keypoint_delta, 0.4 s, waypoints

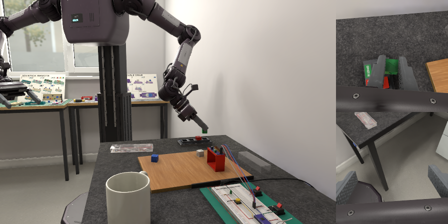R -590 133 928, 76 53 -36, -44 1 -90, 110. L 150 230 915, 71 70 0, 0 0 -100, 19. Base. Camera 1052, 0 18 98, 100 0 0

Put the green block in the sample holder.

R500500500500500500500500500 L508516499501500559491500520 B500500500
